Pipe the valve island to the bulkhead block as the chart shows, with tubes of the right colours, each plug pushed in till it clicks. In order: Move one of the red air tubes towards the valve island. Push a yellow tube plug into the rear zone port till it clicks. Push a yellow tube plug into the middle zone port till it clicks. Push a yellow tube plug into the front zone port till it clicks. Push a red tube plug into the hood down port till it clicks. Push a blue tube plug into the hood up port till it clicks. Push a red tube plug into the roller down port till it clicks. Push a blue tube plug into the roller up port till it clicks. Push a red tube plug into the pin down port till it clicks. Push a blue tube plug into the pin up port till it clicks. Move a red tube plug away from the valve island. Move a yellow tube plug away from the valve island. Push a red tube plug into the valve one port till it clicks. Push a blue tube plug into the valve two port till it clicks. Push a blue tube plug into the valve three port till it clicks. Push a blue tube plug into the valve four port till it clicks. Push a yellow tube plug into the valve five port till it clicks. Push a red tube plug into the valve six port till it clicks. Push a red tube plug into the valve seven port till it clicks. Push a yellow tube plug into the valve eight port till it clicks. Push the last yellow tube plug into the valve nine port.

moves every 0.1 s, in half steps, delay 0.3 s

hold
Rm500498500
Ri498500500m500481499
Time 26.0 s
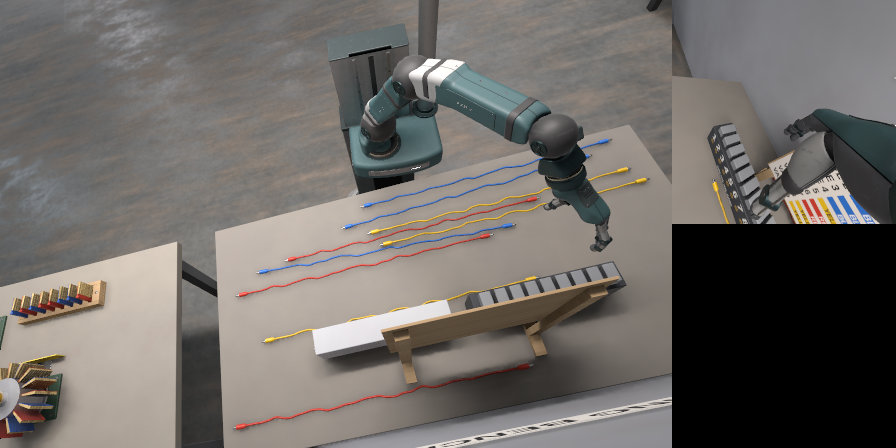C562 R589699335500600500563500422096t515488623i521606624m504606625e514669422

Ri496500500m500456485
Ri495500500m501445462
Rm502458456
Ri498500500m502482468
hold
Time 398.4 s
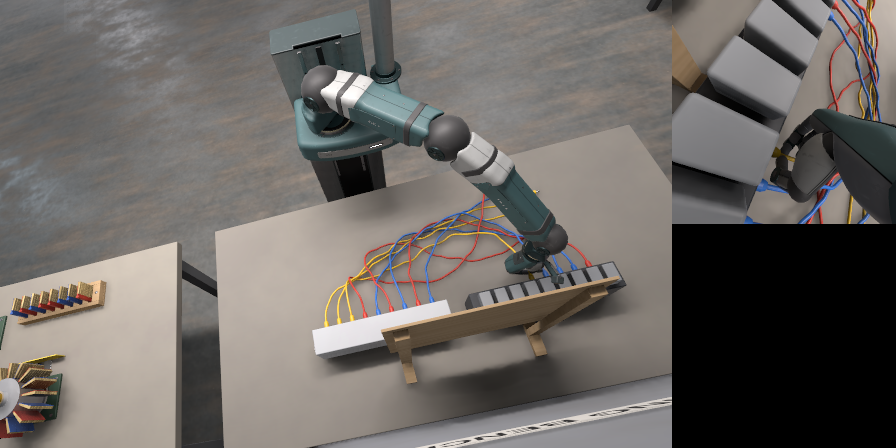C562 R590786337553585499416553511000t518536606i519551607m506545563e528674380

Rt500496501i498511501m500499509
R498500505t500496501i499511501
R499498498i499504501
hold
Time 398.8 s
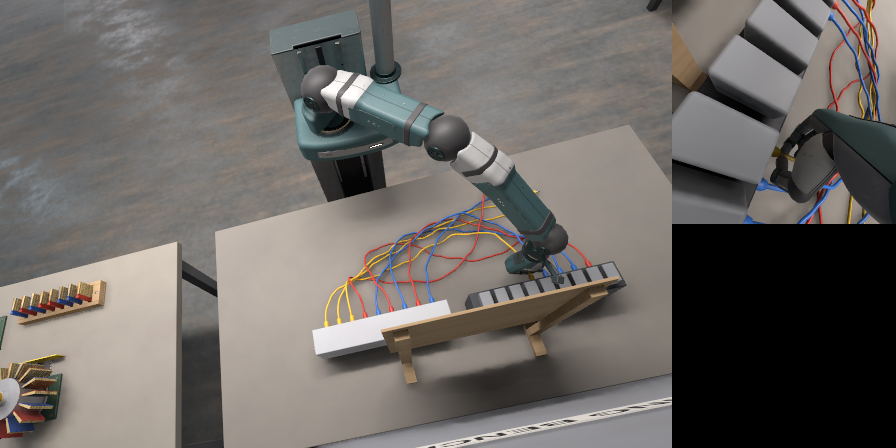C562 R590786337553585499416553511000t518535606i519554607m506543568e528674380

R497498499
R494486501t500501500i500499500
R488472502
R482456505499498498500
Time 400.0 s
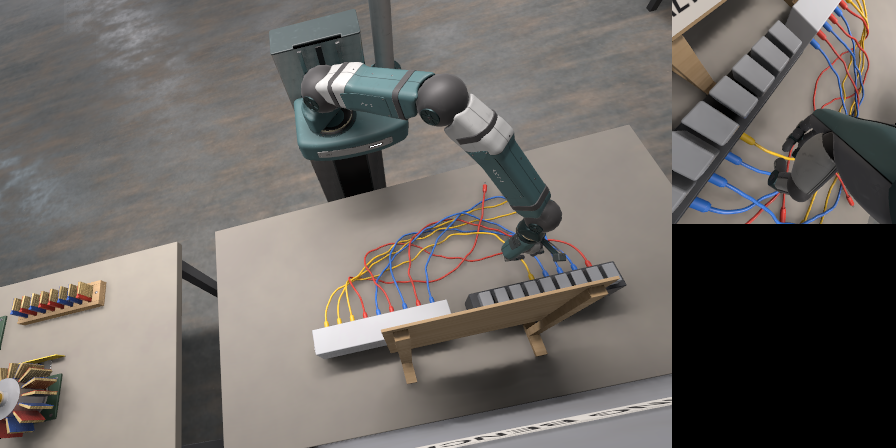C562 R586765343559581506419559494005t518533607i518562608m506543574e524646383

R512492514490464490500
R514496513488466491500
R514500513488466491500
R514500513488466491500
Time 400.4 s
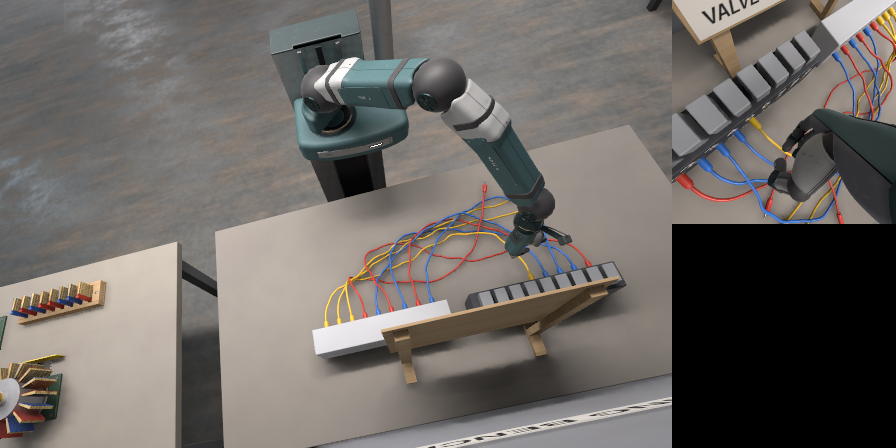C562 R588761347562577517430564469005t518533607i518562608m506543574e523640386

R513502511486466492500
R514502513486466492500
R512504514485466493500
R513502516485466493500
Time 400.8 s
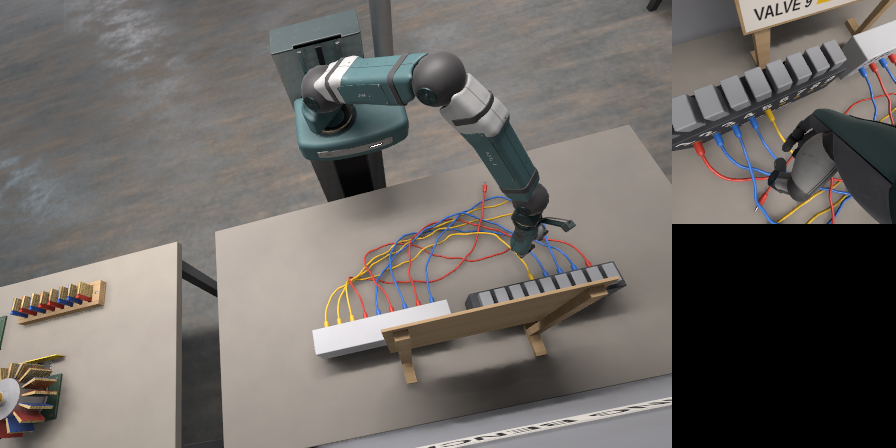C562 R591761350561574527445565447005t518533607i518562608m506543574e523638388

R513504516485466493500
R512504514483466493500
R510506515483468493500
R511504517483468493500
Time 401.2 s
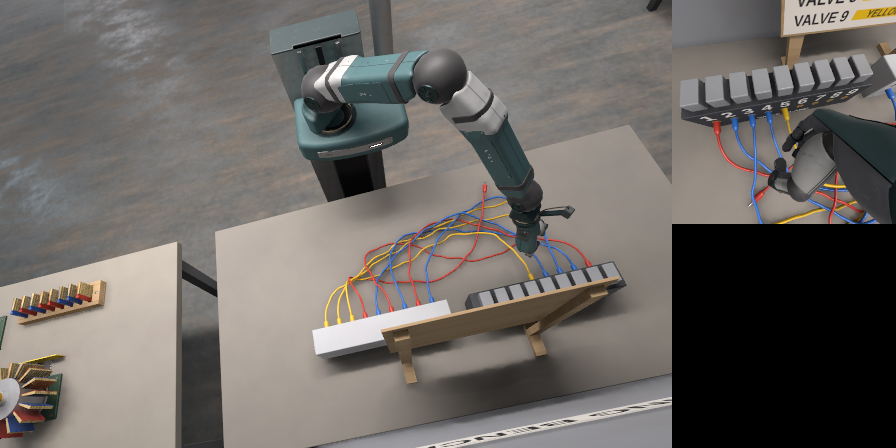C562 R594761354558574534465560428005t518533607i518562608m506543574e523638389

R513504516481468494500
R513506516481468494500
R512506518481468494500
R512506518479468495500
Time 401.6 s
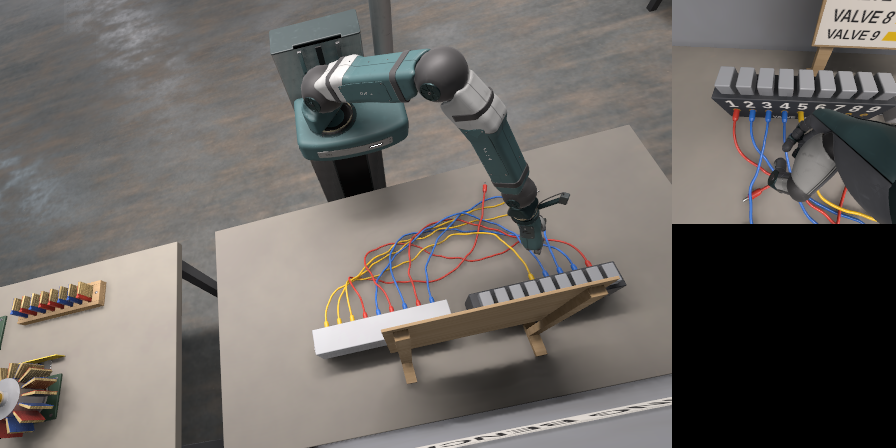C562 R596762357552576538487551415005t518533607i518562608m506543574e524638390

R511506517479468495500
R511506517479470495500
R512506518478470494500
R512506518477470495500
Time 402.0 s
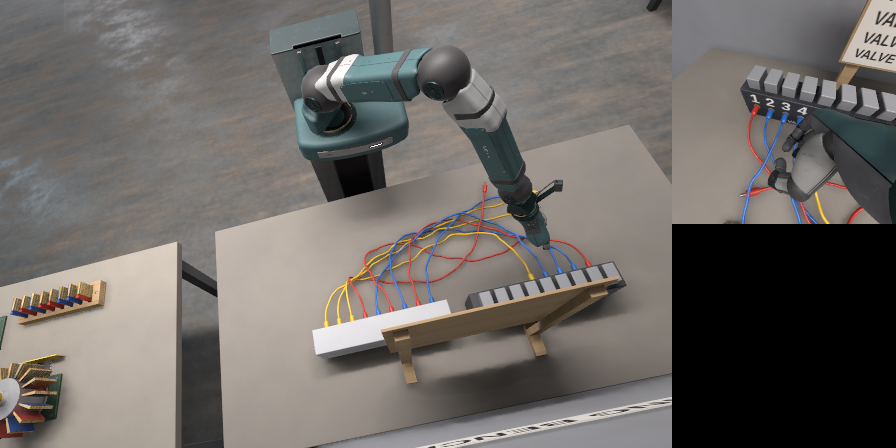C562 R599764360545580539511538408005t518533607i518562608m506543574e526639391

R512506518477470496500
R511506517477472496500
R511506517477472496500
R511506517479476495500
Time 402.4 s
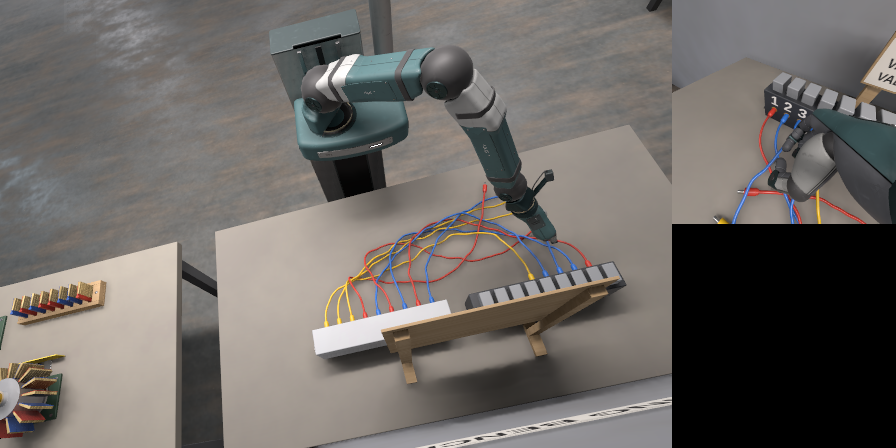C562 R601765364540585535533522408005t518533607i518562608m506543574e527641393

R508506514483482498500
R505504509488488500500
R505500504492492498500
R502500504
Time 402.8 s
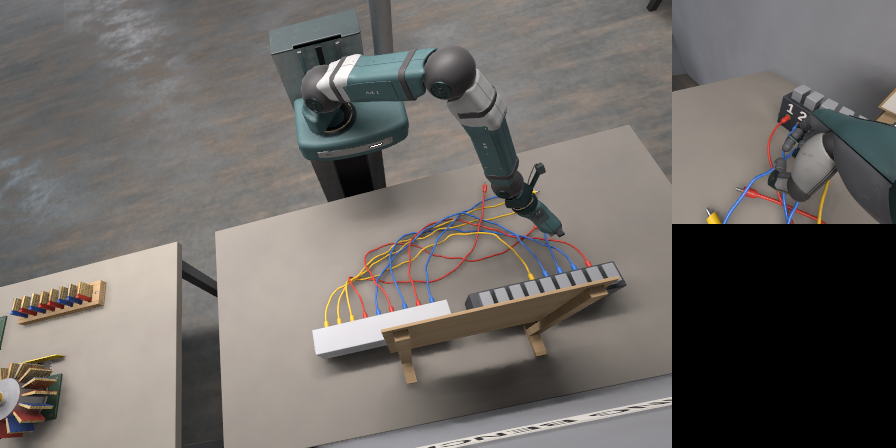C562 R603767367535589527551506414005t518533607i518562608m506543574e529643395

hold
hold
hold
R498516505499498503500
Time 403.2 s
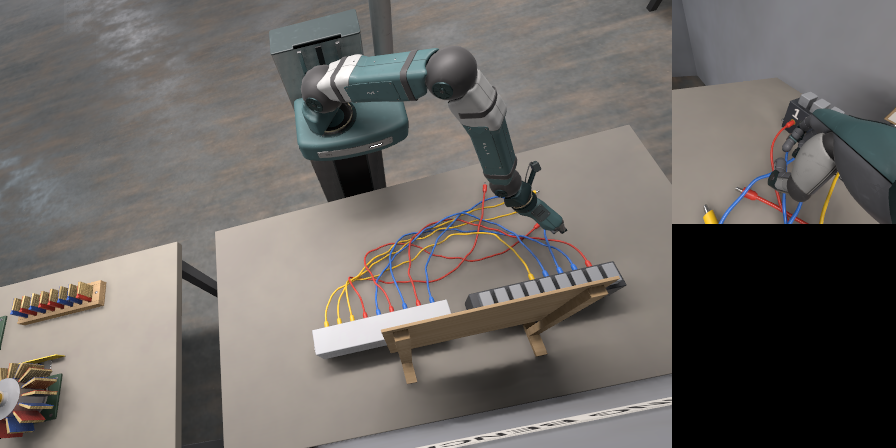C562 R604767368535591524557500418005t518533607i518562608m506543574e530643395

R496534514497494504500
R494552519497492504500
R493562520497492504500
R492568518497492504500
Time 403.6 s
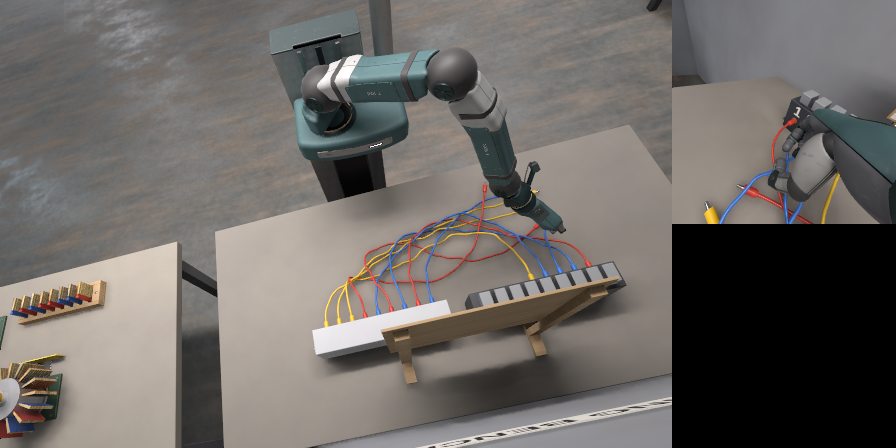C562 R604770369533591524558500419005t518533607i518562608m506543574e530644395

R494566515
R498560508498498501500
R499550503
R500538500
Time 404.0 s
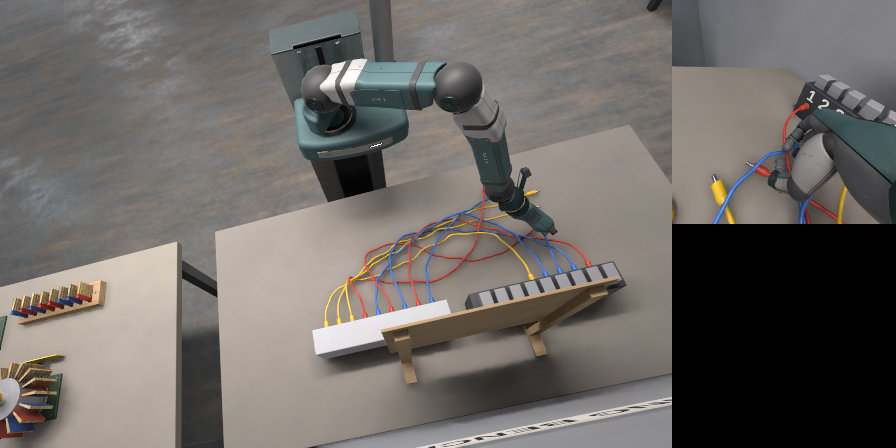C562 R602783373529593524563500422005t518533607i518562608m506543574e534654395

R499530498
R497524499500500500500
R498518501i501498499
R499514503
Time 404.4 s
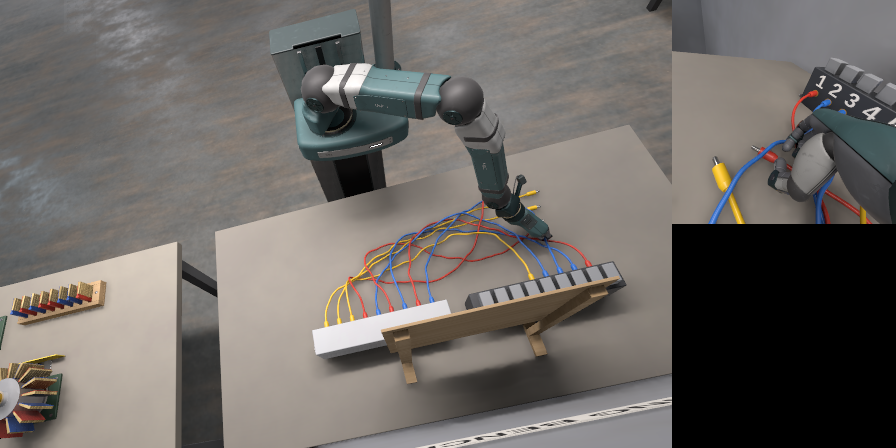C562 R602793373529593524563500423005t518533607i518563608m506543574e536664395

R499512503i501496499
Ri500496499
hold
Rt500504500i500498499
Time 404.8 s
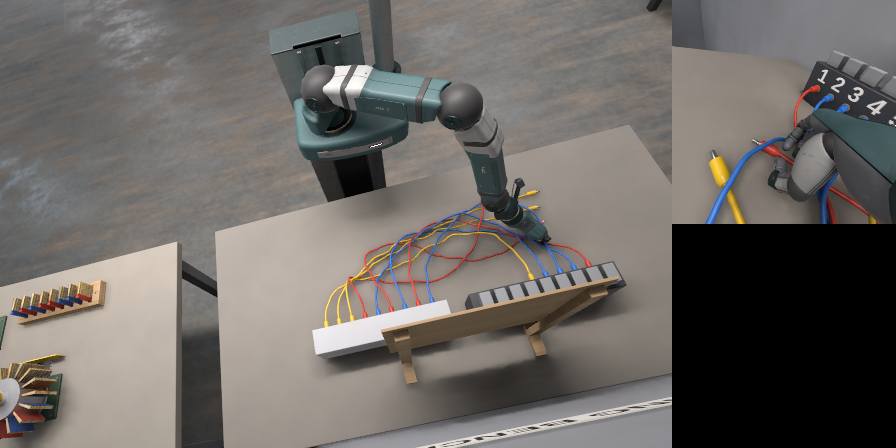C562 R602796373529593523563500422006t518533607i518564608m506543574e536667395

Ri500499500
hold
hold
Ri500499500
hold
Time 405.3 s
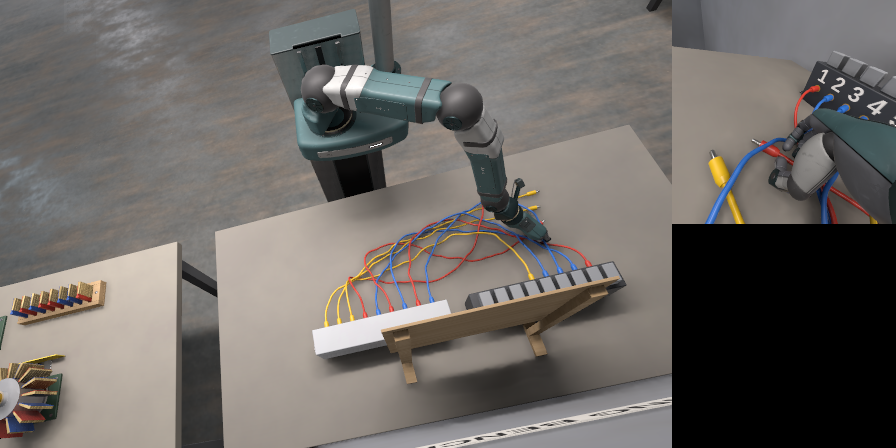C562 R603796373530593523563499423003t518535607i518564608m506543574e536668395

Rt500498499i500498499
Rt500501498i501495498m500500498
Rt500502500i501495500m500501500
Ri500499500
Ri499500500
Ri500500499m500500501
hold
Rt500501500
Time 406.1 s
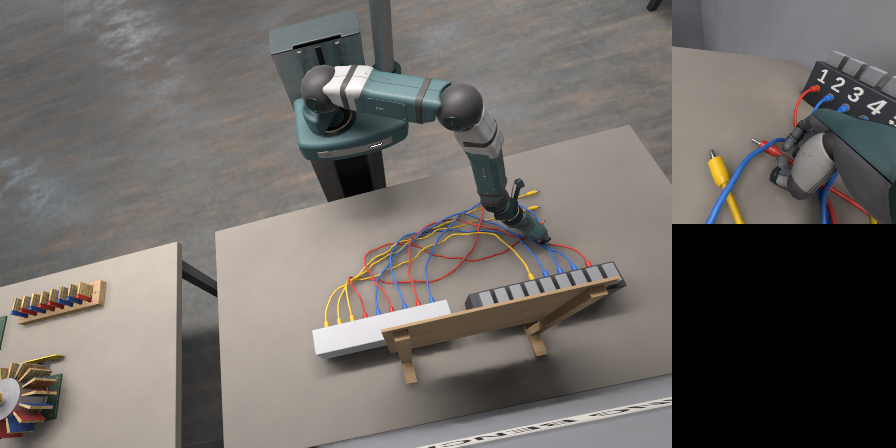C562 R602796373530593523563499423001t518537606i518563608m506544573e536668394

Ri500499500
Ri499500500
hold
hold
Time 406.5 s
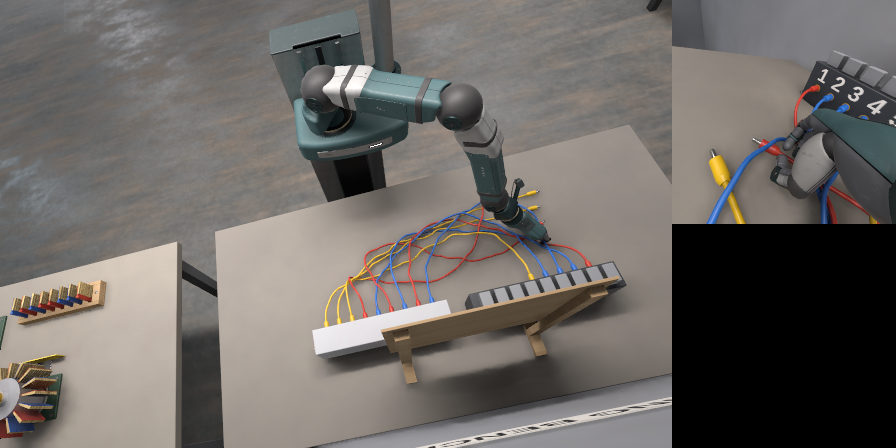C562 R602796373530593523563499423001t518538606i518564608m506544574e536668395

hold
Rt500498499i500497499m500500499
Rt500502497i501494497m500500497
Rt501505496i502492496
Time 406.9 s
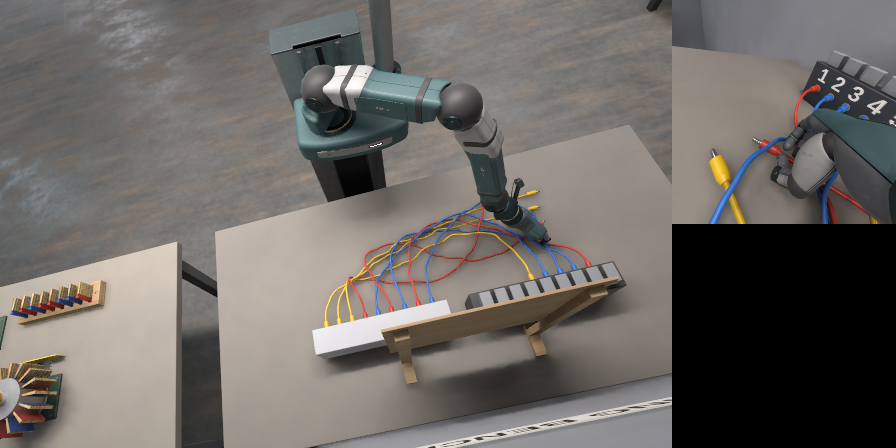C562 R602796373530593523563499423001t518539606i517565608m506544574e536668395

R498506505m500500497
Ri501494498m500500497
Ri500495499m500500497
Rt499497503i499504503m500500504
Rt499498503
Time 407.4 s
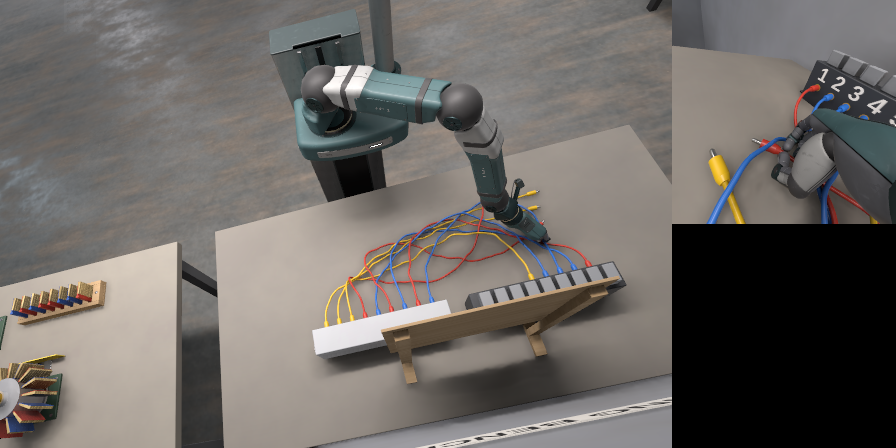C562 R602797373530593523563499422000t518541603i519560605m506544571e536668394

Rt500497502i500500502
Rt500501499i500495499m500500499
Rt501505497i501491497m500500497
hold
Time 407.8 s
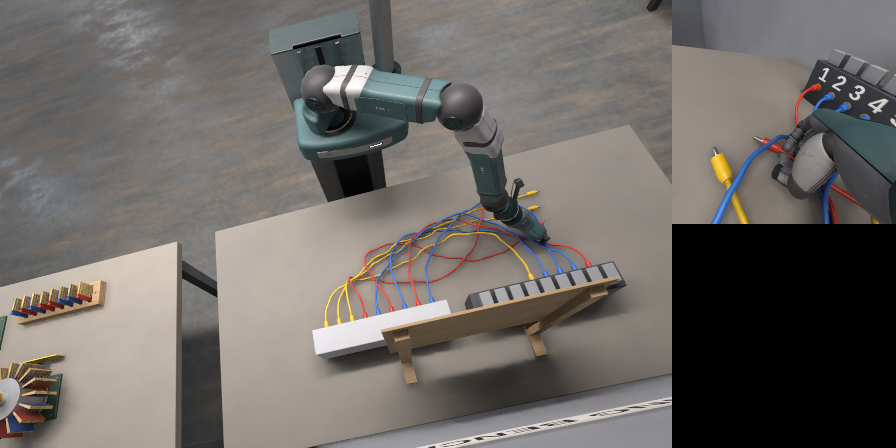C562 R602797373529593524563500423000t518541605i518561607m506543573e536668395

Rm500500497
Ri501494498m500500497
Rt501506498m500500497
Rm500500497
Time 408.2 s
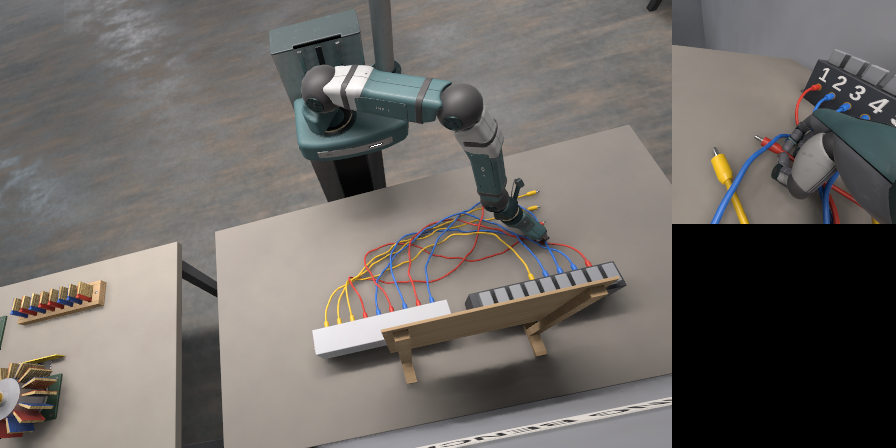C562 R602797373529593524563500423000t518541605i519558606m507544571e536668395

Rt501508496i502492496m500500497
Rt502514492i503487493m500500497
Rt502515491i503486492m500500497
R496496502i503486492
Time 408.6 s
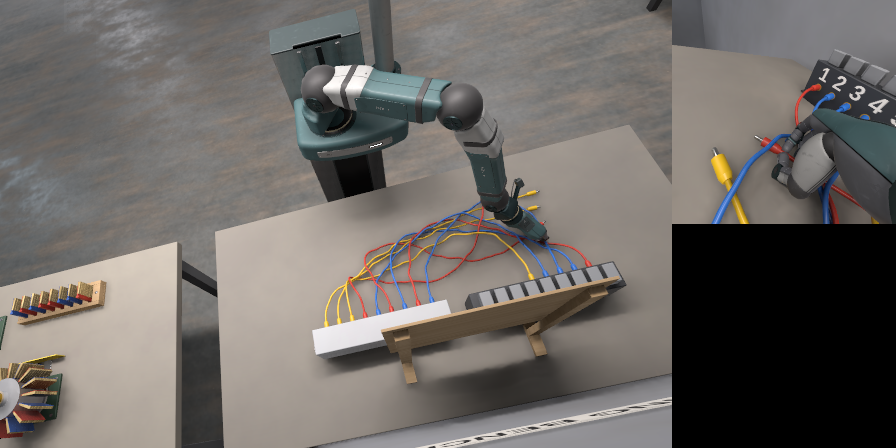C562 R602797373529593524563500423000t518541605i519557607m507544567e536668395

R491492505m500501498
R481486508t502514492i503487493
R471484514t501510494i502490495m500501498
R455484522t500506496i501494497
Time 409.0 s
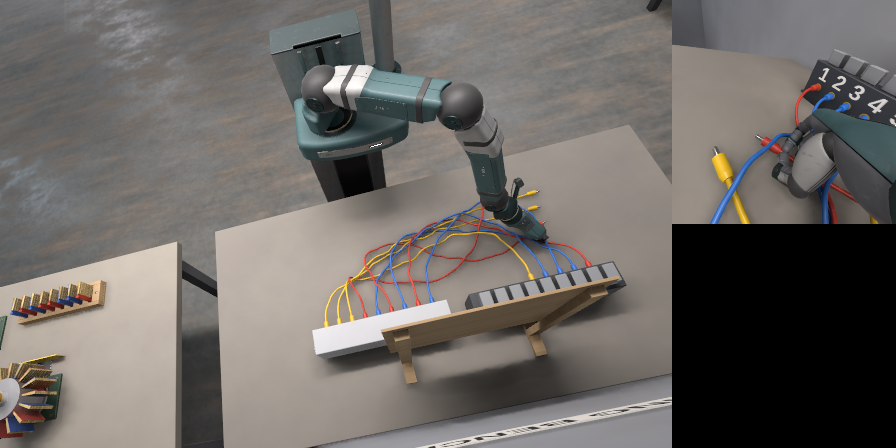C562 R602796374529593524563500423000t518541605i519557607m507544564e536667395

R442484536500498500500i501493497
R438482557496490502500t501508496
R439482577495484503500t501510494i502491495m500500501
R443486591495480503500t501512493i502489494
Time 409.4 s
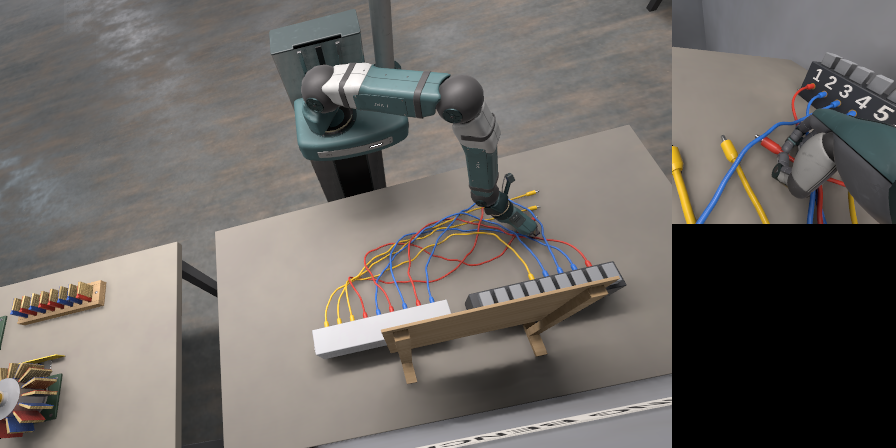C562 R594793377529593524563500423000t518541606i519557607m507545562e535662395

R450488596495476503500t502513492i503487493
R456490599493472504500t502515490i503486491
R460494597495474503500t502516489i503484490
R467494577507492501500
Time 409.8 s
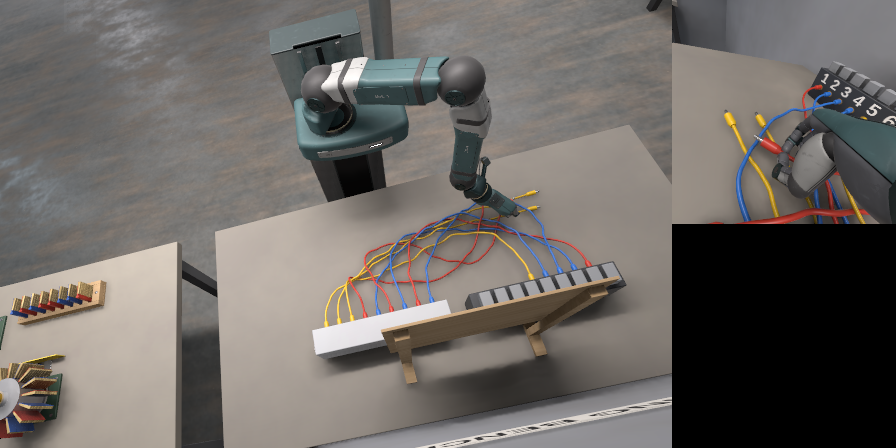C562 R581790394525594523573498431000t518541606i518557607m507545563e536655401

R476496552521512500500
R484498529526522502500t501515490i502486491
R488498516526526502500t501511493i501490494m500500499
R490496508526528502500t500507496i500493496
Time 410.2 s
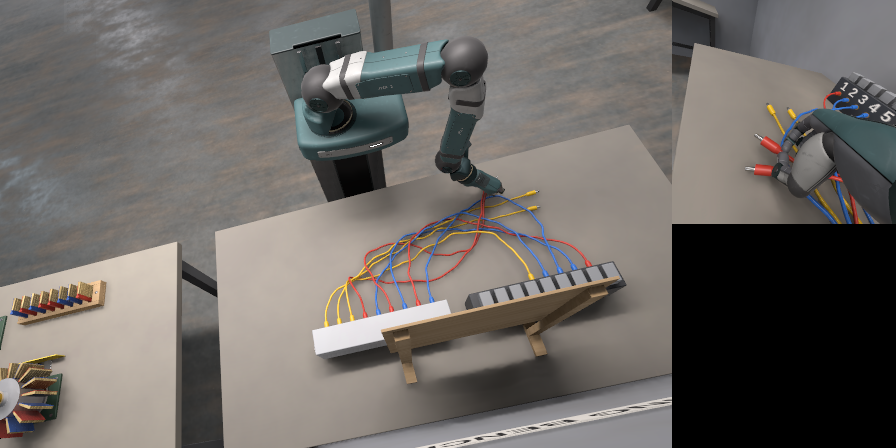C562 R573788411521594527580499439000t519542606i520556607m507545563e538652411

R489498504523528501500
R489498501523530501500
R490498499523530501500
R490496499523530501500m500500501
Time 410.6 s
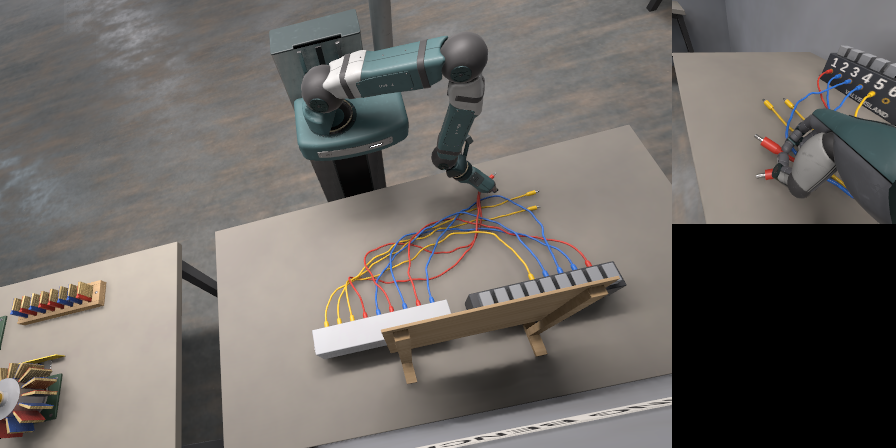C562 R571787415527588539566513426000t518541606i518557607m507545562e539651413

R490496499522530502500
R489498497522530502500
R490498494521530500500
R489498492521532500500
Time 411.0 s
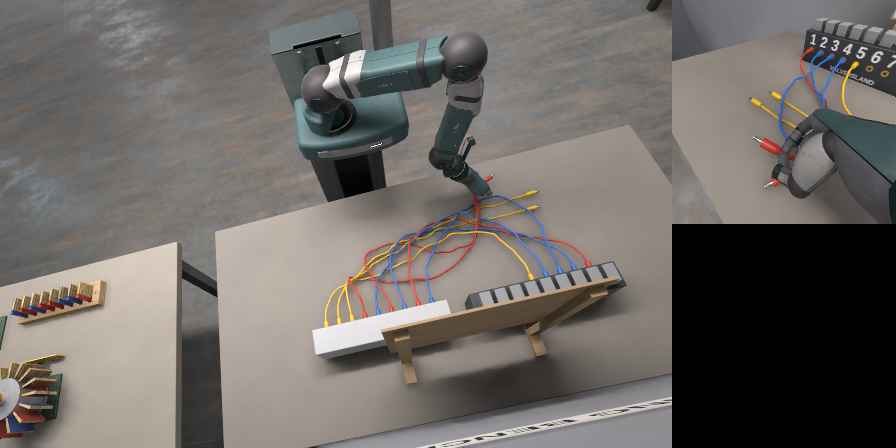C562 R569787415536580547548527417000t518541606i518557608m507545562e538651413

R489496492522532502500
R488496491520532503500
R489496488519530501500
R489498488519532501500
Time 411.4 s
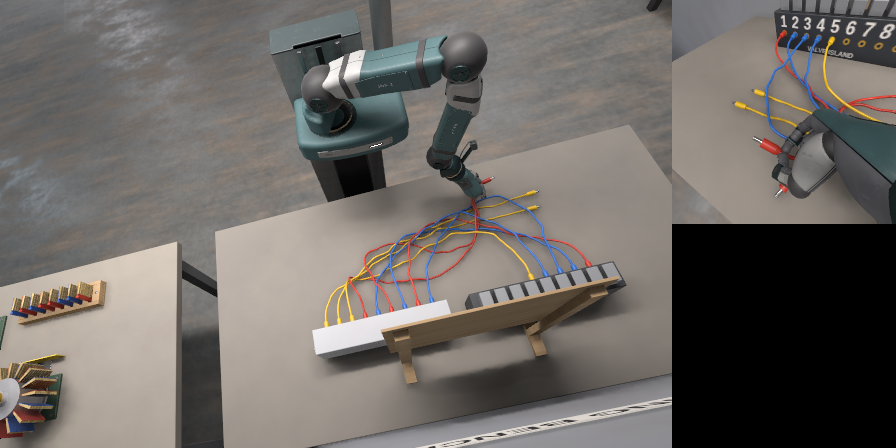C562 R567786414547573550529541413000t518541606i518557608m507545563e538650412

R490496485519532501500
R489496483519532501500
R488496482517532502500
R487496480517534502500
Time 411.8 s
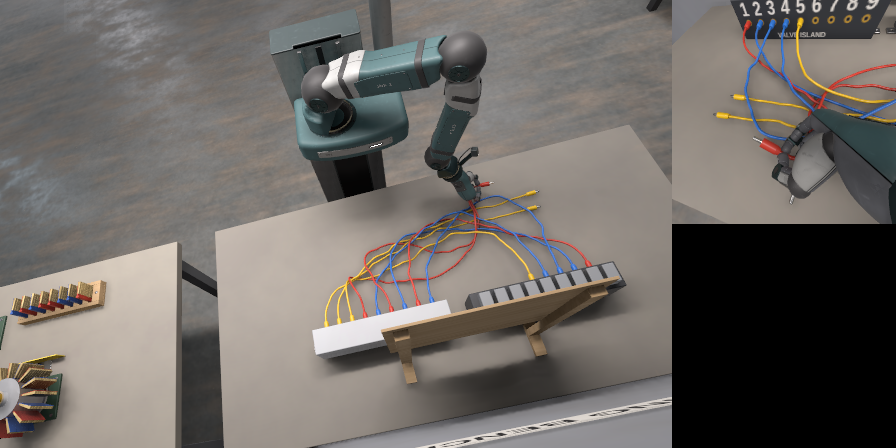C562 R565785412558566548508554416000t518541606i518557607m507545563e537649411

R488496479516534500500
R488496477516534500500
R488496474516534500500
R487496473516534500500
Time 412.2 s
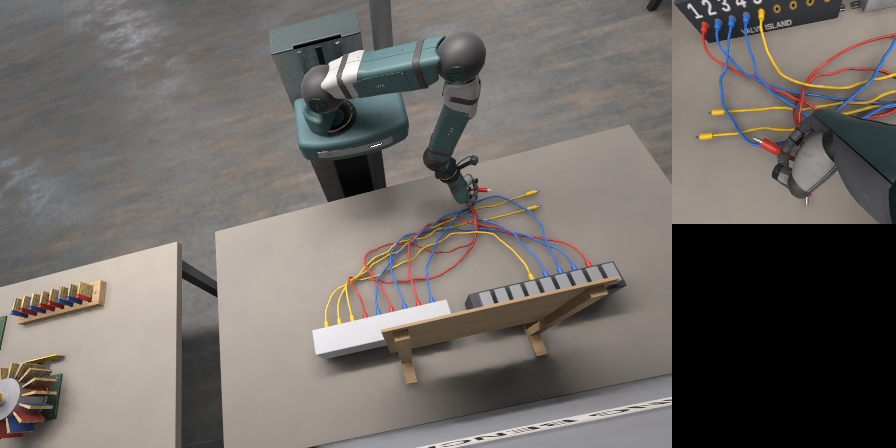C562 R563784408568561541488564425000t518541606i518557607m507545563e536647409

R489494472514534501500
R492494468514534501500
R494496464514534501500
R498496460514534501500
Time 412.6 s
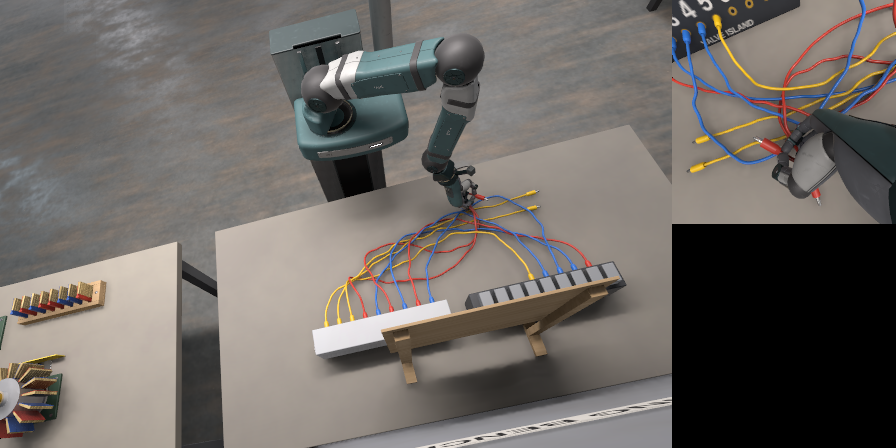C562 R561783403577556529470573438000t518541606i518557607m507545563e535646406

R503496455513534502500
R508496448512534500500t501510494i502491495
R514496438512536500500t501511493i502489494
R525496425509534500500t502513492i503488493
